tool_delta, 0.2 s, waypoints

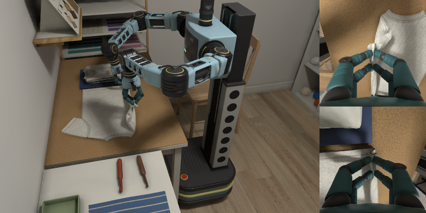R -201 814 1308, 28 96 6, 94 -28 21, 0, tips 19 -9 128, 19 7 128, -19 9 129, -19 -6 128. L -124 744 1035, 6 100 -3, -97 5 -25, 0, tips 19 9 129, 19 -7 128, -19 -7 129, -19 7 128. Base. Camera 1640, 0 60 80, 100 0 0

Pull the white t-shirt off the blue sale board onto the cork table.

R500500504500500500500t500519489i500471480m500469479r500528480 L503492521501500495500t500480489i500529480m500530479r500471480 B501500500
